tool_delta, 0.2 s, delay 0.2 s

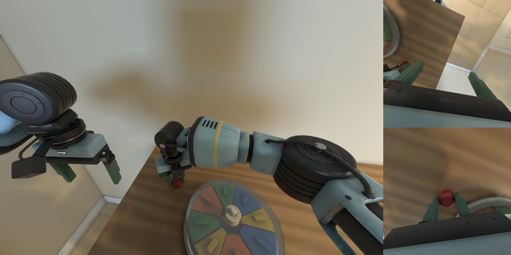R -58 424 302, 1 100 2, 93 -1 36, 36. L -248 277 208, -1 100 1, -100 -1 4, 110. Base. Camera 476, 0 53 85, 100 0 0

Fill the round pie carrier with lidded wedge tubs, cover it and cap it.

R444537420500500494490 L500500500
